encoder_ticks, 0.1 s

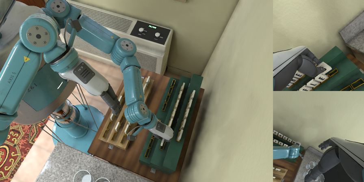R joints 116 -3 -60 70 65 -113 64, 467 37 636, 0 0 -100, 100 0 0, 96, tips 15 -12 123, 21 106 124, 4 106 125. L joints 70 17 -70 69 25 -76 70, 648 145 253, 10 4 -99, -94 -32 -11, 0, tips 15 -37 124, 17 -55 125, 7 -44 63. Torso joints 421. Base. Camera 699 -92 1148, -28 35 -89, 80 60 -2
3368,2017,1365,2849,2784,766,2778,96,15,-12,123,21,106,124,4,106,125,2842,2243,1253,2828,2327,1182,2841,0,15,-37,124,17,-55,125,7,-44,63,421,0,0,2048

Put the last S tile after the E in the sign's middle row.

3368,2017,1366,2849,2784,766,2779,96,15,-12,123,21,106,124,4,106,125,2815,2226,1244,2785,2297,1230,2855,0,16,-48,120,18,-46,122,7,-44,63,421,0,0,2048
